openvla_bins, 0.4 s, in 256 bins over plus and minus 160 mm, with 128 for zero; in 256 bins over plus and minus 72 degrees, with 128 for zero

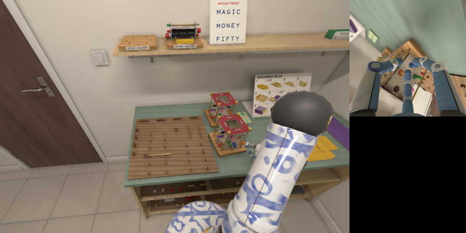R 400 167 784, -9 6 99, -89 44 -11, 26, tips 0 -21 146, 18 11 147, -18 10 147. Base. Head -2 43. Camera 1563, 0 -73 -68

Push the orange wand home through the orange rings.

125 121 135 128 128 128 48 128 128 128 128 128 128 128 128 128 128 128 128 128 128
